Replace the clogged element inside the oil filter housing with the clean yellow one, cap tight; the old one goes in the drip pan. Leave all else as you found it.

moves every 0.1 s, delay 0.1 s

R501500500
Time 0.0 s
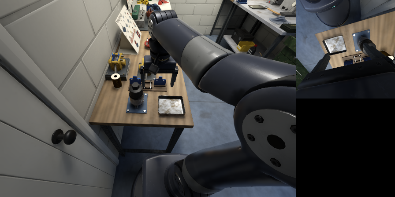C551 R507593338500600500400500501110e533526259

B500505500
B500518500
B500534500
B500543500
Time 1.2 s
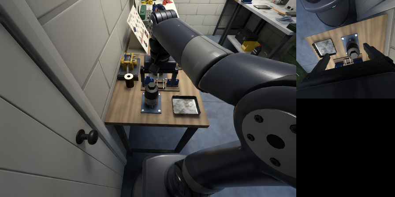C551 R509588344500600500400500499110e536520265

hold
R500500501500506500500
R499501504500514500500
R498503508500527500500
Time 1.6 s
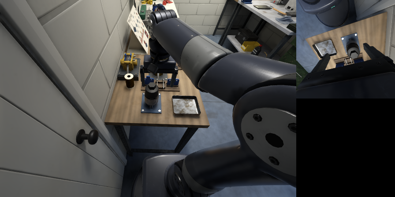C552 R511598341500600500400500506110e538530262

R497505511500539500500
R496505513500548500500
R496505514500553500500
R496506515500555500500
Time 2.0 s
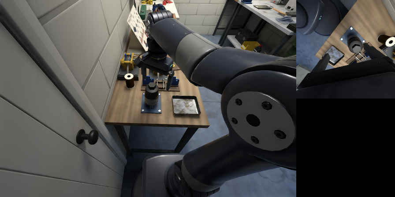C552 R509599346500600500422500563110e536530267

R496506515501554500500
R496505515501555500500
R496505515500555500500
R495505515500555500500
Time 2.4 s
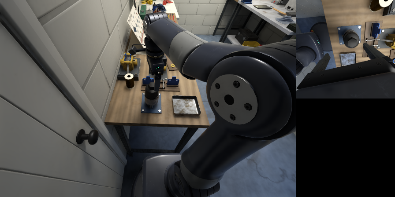C552 R507602352500600500493500600110e534531273

R495506514501553500500
R496505513501550500500
R497504512500544500500
R498503509500533501500
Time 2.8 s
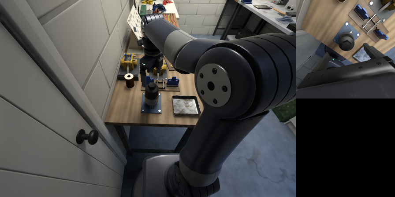C552 R505604359500600500564500577110e532532280

R499502505500520500500
R500500501500509500500
hold
hold
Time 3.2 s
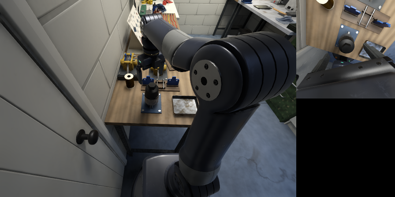C552 R504605361500600500582500557110e531533283

R501499500501500500500
hold
R501500499
R501500499
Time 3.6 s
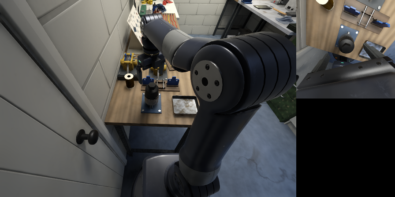C552 R504605361500600500582500557110e531533282

hold
hold
hold
R502499499
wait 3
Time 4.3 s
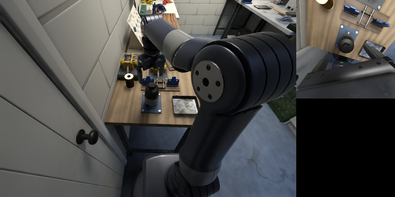C552 R505605360500600500582500557110e531533282

R501506498500501500474
R502514496500503500500
R504525494500504500500
R505534493500505500500
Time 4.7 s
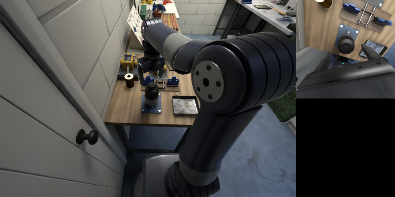C552 R505609359500600500584500555094e531533282

R504540495
R502538498
R501528499
R500518499
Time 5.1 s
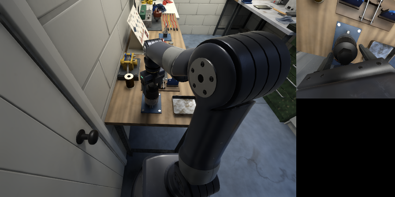C552 R506626358500600500586500552084e530534285

R500508499
hold
hold
R501500500500500500460
R501500500500500500460
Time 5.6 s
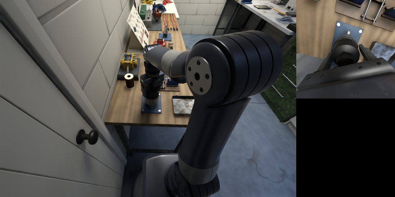C552 R506629358500600500586500552084e530534286

R501500500500500500460
R501499499500500500460
R501499499500500500490
R501499499500500500490
